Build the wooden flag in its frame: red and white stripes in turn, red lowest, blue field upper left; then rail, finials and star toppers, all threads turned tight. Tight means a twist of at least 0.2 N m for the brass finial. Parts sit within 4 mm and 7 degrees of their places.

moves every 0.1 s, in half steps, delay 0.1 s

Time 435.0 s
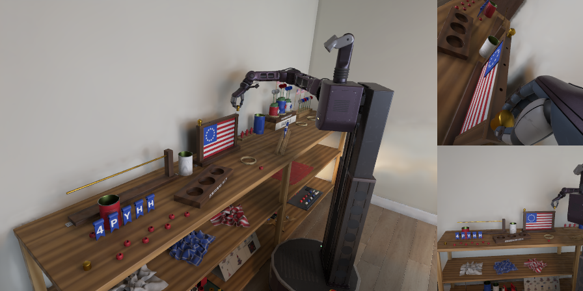C522 R531602679502600500414502449020t513524604i518556605m504555605r489550602l477552591e615556692

hold
hold
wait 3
R503498497
hold
hold
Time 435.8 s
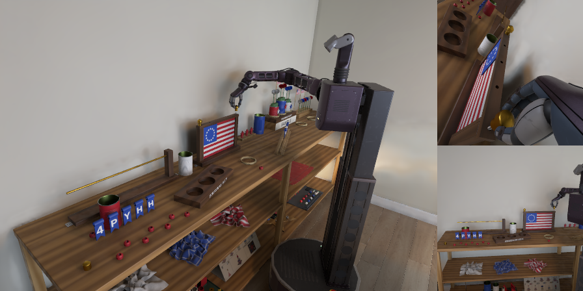C522 R529602680502600501414502449020t513524604i518556605m504555605r489550602l477552591e613556691

R502506499
R503512501498500501500
R503512501
R503508501
R499502498
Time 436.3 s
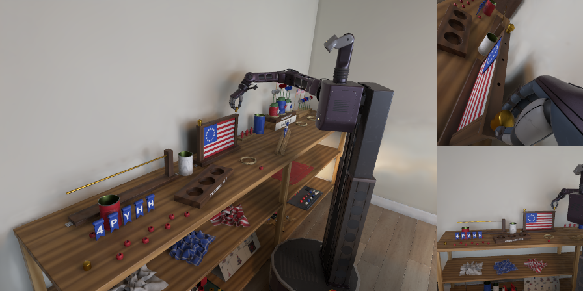C522 R529605681502600500414501449020t513524604i518556605m504555605r489550602l477552591e613557691

R499500496
R498500494t502514496
R500500494
R504498494
R507498495
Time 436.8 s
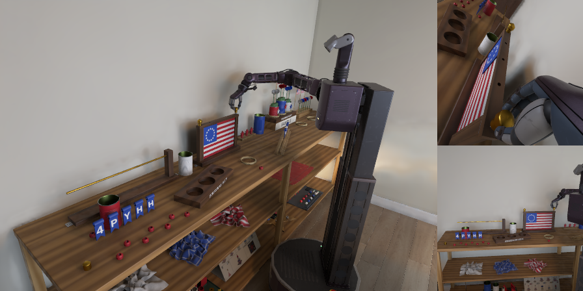C522 R529605680502600500414501449020t513524604i518556605m504555605r489550602l477552591e613557691

R506498498
R503500501
hold
R501502497
R501506496e499494498
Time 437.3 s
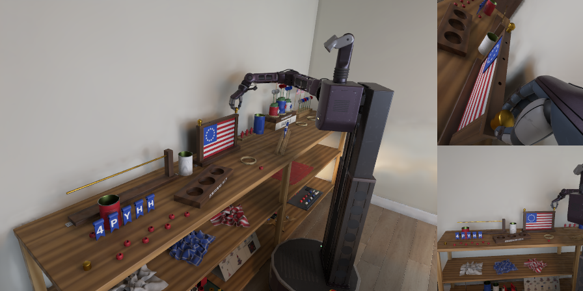C522 R529606681501600500414501449020t513524604i518556605m504555605r489550602l477552591e613558691

R501508496
hold
R503500497
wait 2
R504500494501522502500
R506500492501548502500
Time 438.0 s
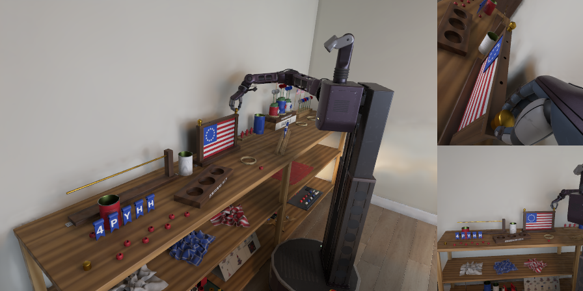C522 R529607680501600500414501449020t513524604i518556605m504555605r489550602l477552591e613557691

R506500492501568502500t502515496
R504500492500580500500
R502500493500590500500t505515495i499490497m500494498e502490499
R502500493500596500500
R501500496500600500500
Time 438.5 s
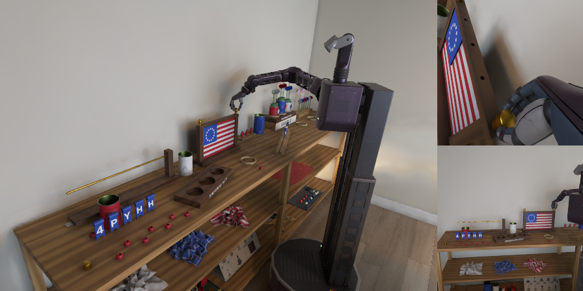C522 R529607680501600500400501508020t511524604i518557605m503557606r489550602l477552591e617553692

R501500496500602500500i499488497e448480474
R501500496502606499500t504516495i499487497e433474462
R499500496502606499500t504518494i499486496m500493498e424458447
R501500496502584499500e437456448
R501498497503544501500t503517495m500494498
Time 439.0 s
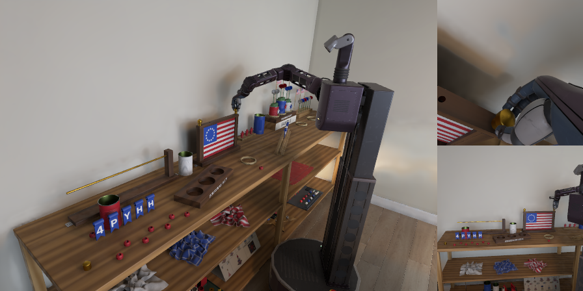C522 R529607680500600499447501585019t513525604i518557606m503556605r489550602l477552591e603547684

Rt503515495i499487496
Rt503514496i499488497
Rt502513496i499490497m501496498
R501500497500496500500t501507499i500495499m500498500
R501500496500492500500t499500500i501500500m500501500
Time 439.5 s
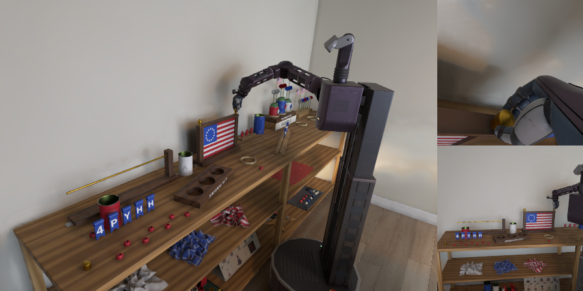C522 R529607680500600500465500594019t514524604i518557606m503555605r489550602l477552591e599544680

R501500497497466497500t500498500i500502500m500502500r500502500l500502500
R501500497488428491500t500496500i500504500m500504500r500505500l500505500
R501500497485400488500t500494500i499505500m500505500r500509500l500509500
R501498497487392488500t499495500m501505500r500509500l500509500
R499498496492388484500i500501500m501503500r500507500
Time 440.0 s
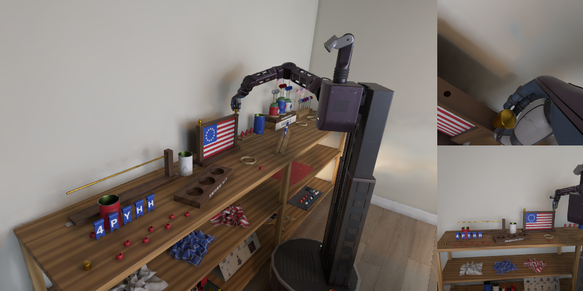C522 R529607680507600495426508567028t513520604i518561606m502560605r489555602l477557591e607547686

R499498496496390482500i500499500m501501500
R498498494498390482500m500499500
R498498494501390480500l499501500
R502500493506390481500e448510472
R503500490511388483500
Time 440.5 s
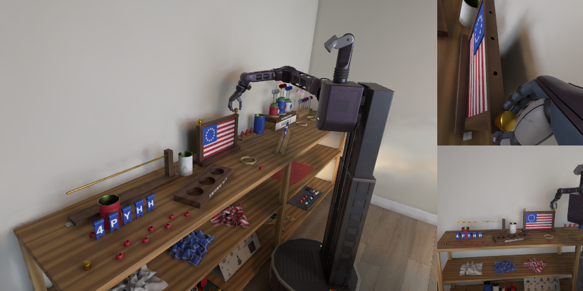C522 R529607680525597507407526474033t513517604i518562606m503562605r489562602l477563591e605553686

R506500492514388486500e446494462
R506500494517388488500e454484459
R507498495514388493500e464484466
R509498497508390497500e476480475
R510498499503390501500e482466474
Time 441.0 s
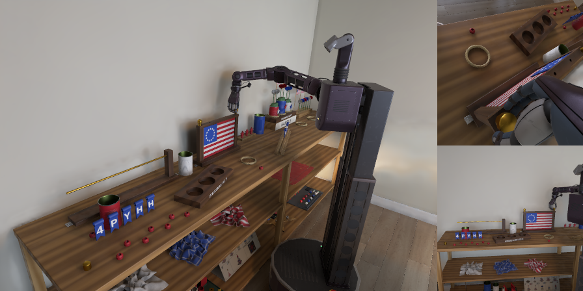C522 R530607679511591540475541412033t513517604i518562606m503562605r489562602l477564591e593551677

R509498501501390502500e483458470
R508498504502390499500e482464468
R508498504502388499500e486468473
R506500500501414502500
R504500499501456502500
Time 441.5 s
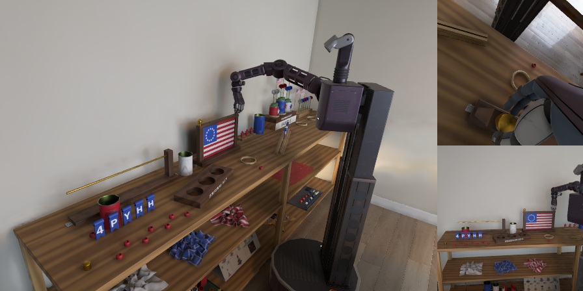C522 R530607680471591531561542433033t513517604i518562606m503562605r489562602l477564591e589541670

hold
R501498497
hold
hold
R503498497500502500500t500505500i500494500m500495500r500495500l500494500
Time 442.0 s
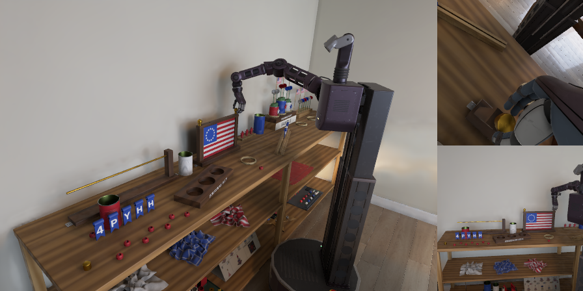C522 R530607680465590525573543447033t513516604i518562606m503562605r489562602l477564591e589541670

R501498497500506500500
R501498497500512500500t501500500i500493500m500495500r500495500l500494500
R501498497499522498500t500504499i500497499m500499499r500494500l500494500
R498498494499556498500t501516496i500492497m500497498
R497498492500592500500t502526492i499488496m500495498e505520513
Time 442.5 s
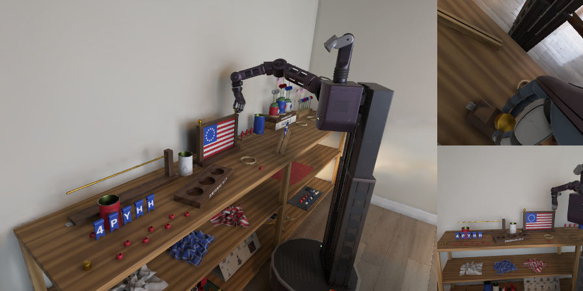C522 R530607680468591528568542440026t513518604i518555606m503557605r489555602l476556592e589541670

R495498493501610502500t503527491i499487496m500493498e513526525
R495498493500614500500t504528490i499485495m500492498e514522522
R495500493500614500500t505530487i499482493m501490496e513514519
R494500496500612500500t505531486i499481492e519506517
R496500499500612500500t505532486i499479492m501487495r500497500l500497500
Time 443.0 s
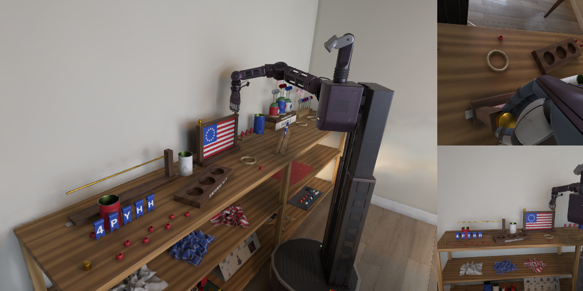C522 R530607680505590542490543410021t512523604i518555605m503557605r489552602l477553591e591546674

R494502502500612500500t505529488i499481493m501487496e519504517
R494502502501616502500t504527489i499482494m501488496e520508520
R498502505501616502500t504524491i498486495m500489496e522506520
R500502506500614500500t504521493i498488496m500492497
R502502506500612500500t504517495i498489497m500493498e515502514
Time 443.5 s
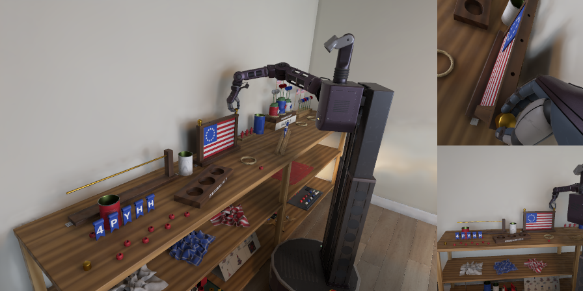C522 R529607679539591517417542464020t511523604i519554605m503557605r489549602l477550591e595546678

R503502508500614500500t504515496i499490497
R507502508500614500500t503513497i499491498m501492498
R509502507500616500500t503512497
R510502505500614500500t502513497i499490497
R512502504501614497500
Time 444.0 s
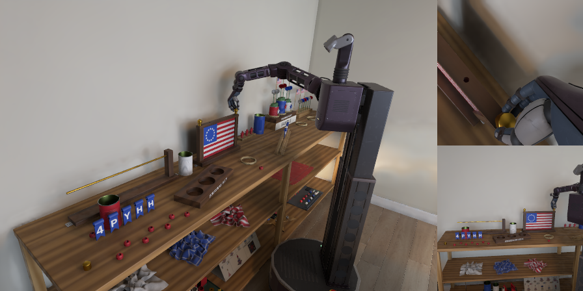C522 R528607680534591475426542553022t513522604i518555606m503557606r489549602l477550591e598545679

R513502502501614497500
R515500499501614497500
R516500496499616498500t501515496e486490486
R515502495499614498500e483490483
R513500493499612498500e481494481
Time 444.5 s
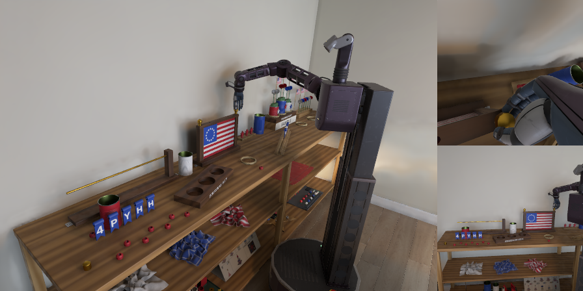C522 R528607681494590458510543590021t514522605i518555606m503556606r489549602l477550591e596542677

R512500492499614498500e479492478
R511500490499608498500e476488475
R507500491501568497500e485492482
Re493498492
R504500494499504498500t499514496
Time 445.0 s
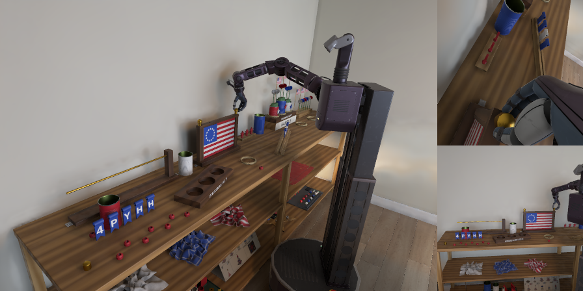C522 R529607681463590478577543548021t514522605i518555606m503556606r489549602l477550591e592539672

hold
Rt499511497i500493498m500495498
R502500495500494500500t500504499i500498499m500499499
R502502495500480500500t500499500i500501500m500501500r500501500l500501500
R499502496499444498500t500497500i499503500m500503500r500504500l500504500
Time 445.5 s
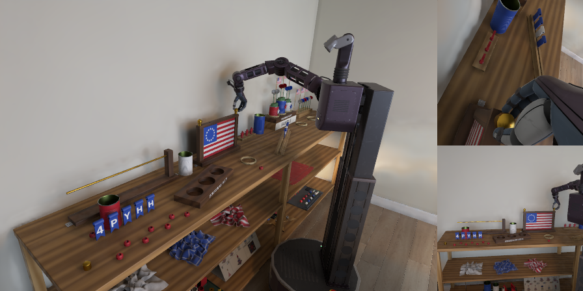C522 R529607681463591478577543547022t514521605i518555605m503556606r489549602l477550591e592539672

R497500497499408498500t499496500i500505500m500505500r500506500l500506500
R496500499500390500500t498496500i500506500m500506500r500511500l500509500e514500514
R494498500501390502500t499498500m500503500r500509500l500510500
R495498498500388500500t499500500i500502500
R496498495500388500500
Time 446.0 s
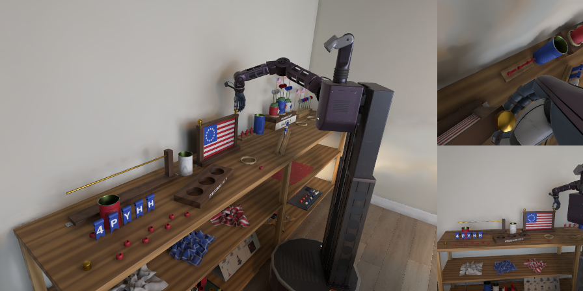C522 R529607681489591459523542588034t513516605i518562606m503562606r489560602l477560592e595540675

R495498493500388500500i500499500
R495498493501388502500
R497498492501390502500
R499498492500390500500
R500498489500388500500
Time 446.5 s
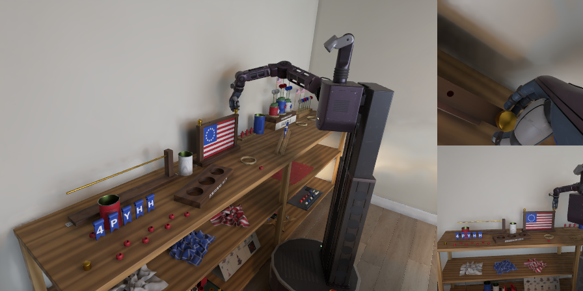C522 R528607680529591470437542565033t513517605i518562606m503562606r489562602l477564591e598545679

R502500489500388500500e497518503
R503500490500390500500e493514498
R505498490501388502500e490510497
R506498492501386502500e488514496
R508498493502388499500e487518494
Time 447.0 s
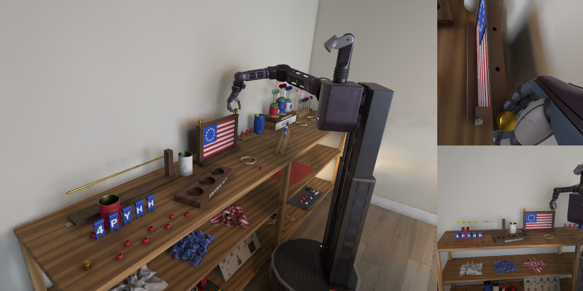C522 R529607679541591509412542479033t513517605i518562606m503562606r489562602l477564591e597549680

R508500493502390499500e484514491
R509500495500388500500e485500486
R509498497500388500500e484494485
R509498497500388500500e483486481
R509498497500386500500e480472475
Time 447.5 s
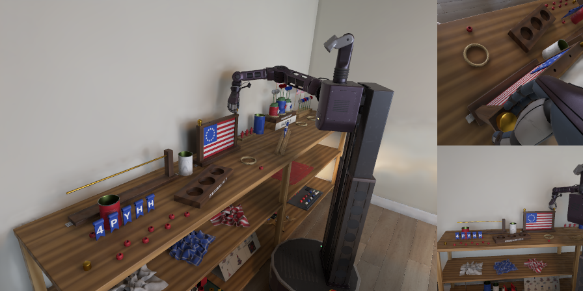C522 R530607680513591540472542414033t513517605i518562606m503562606r489562602l477564591e593551677

R509498501500390500500e483460470
R508498504500390500500e482460466
R506498504501396502500e486468473
R504498501501434502500
R504498499502476499500
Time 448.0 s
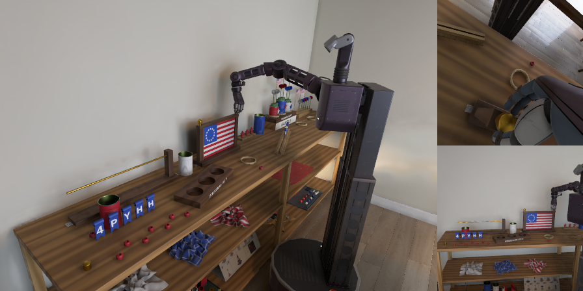C522 R530608680473591532558542430033t513517605i518562606m503562606r489562602l477564591e589542670

hold
R501498497500500500500
hold
Rt500506500i500494500m500494500r500495500l500494500
R501498497500502500500
R501498497500504500500t500505500i500494500m500494500r500495500l500494500
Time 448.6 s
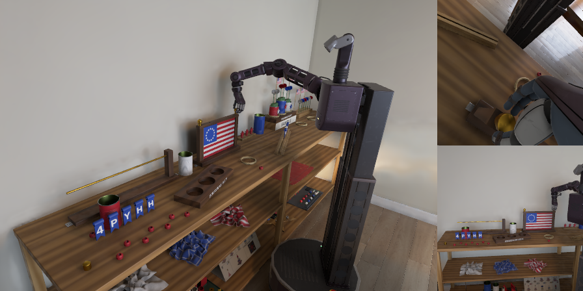C522 R530607680470591529565542437030t513518605i518560606m503560606r489561602l477563592e589541670

R501500496500510500500t500505499i500498499m500499499r500494500l500495500
R501500496500522500500t502519494i499492497m500496498l500496500
R500500494500556500500t503532487i499485495m501492497e507514513
R497498492500590500500t505537482i499482493m501490496e513526523
R497498491500608500500t504537482i499480493m501488496r500499500l500498500e513524523
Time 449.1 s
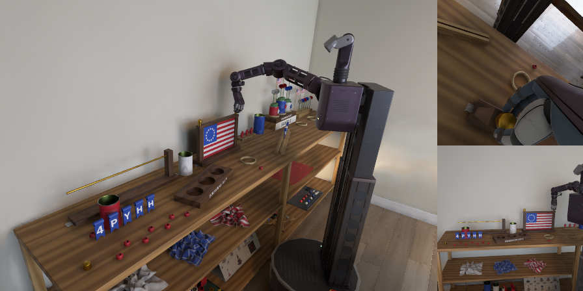C522 R530607680476591535550542425022t513522604i518555605m503557605r489552602l477554592e589543670

R495500493500614500500t504535483m500487495r500498500e513516519
R495500493500612500500t504533485i498481493e515508518
R494500496500612500500t504529488i498484495m500488496l500499500e517506517
R494502500500614500500t504525491i499487496m501490497
R492500503501614502500t504521493i500489496m501492497e519504519
